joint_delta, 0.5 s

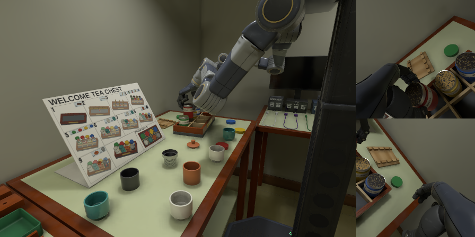R joints 77 59 -85 93 66 -59 -11, 507 -327 154, 0 0 -100, 92 39 0, 67, tips 15 6 124, 24 88 125, 6 88 125, -10 40 66, -21 39 59. L joints -5 40 -58 83 1 -87 62, 492 -68 121, 0 0 -100, -100 0 0, 47, tips 16 -15 124, 24 -76 125, 6 -77 125, -10 -43 56, -22 -42 51. Torso joints 676. Base. Camera 41 809 368, 48 -82 -30, -87 -50 -3

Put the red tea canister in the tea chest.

R500500500500500500499501t500500500i500500500m500500500r500500500l500500500 L503493498497495510501485t502476495i499512498m500512497r500501500l500500500
